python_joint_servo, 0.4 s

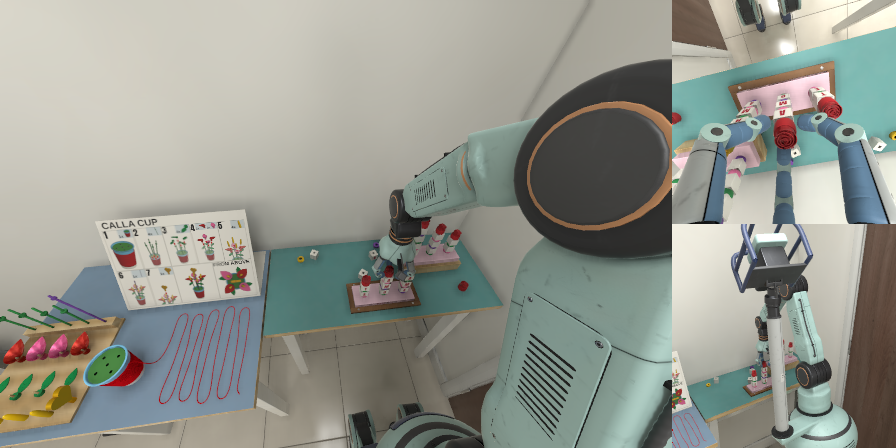R joints 1 13 120 0 39 -48, 386 -5 956, -1 0 -100, 69 72 0, 36, tips 0 -26 146, 23 13 146, -22 13 146. Torso joints 272. Base. Camera 53 199 1523, 69 -9 -72, -13 -99 0
arm.servo_j([0.015, 0.223, 2.102, 0.008, 0.681, -0.829])
arm.gripper.move(0.036)
arm.move_thumb(0.000, -0.026, 0.146)
arm.move_index(0.023, 0.013, 0.146)
arm.move_middle(-0.022, 0.013, 0.146)
torso.move(0.272)
base.move(0.000, 0.000, 0.000)

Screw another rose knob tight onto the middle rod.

arm.servo_j([0.009, 0.228, 2.097, -0.001, 0.681, -1.680])
arm.move_thumb(0.000, -0.027, 0.146)
arm.move_index(0.023, 0.013, 0.147)
arm.move_middle(-0.022, 0.012, 0.146)
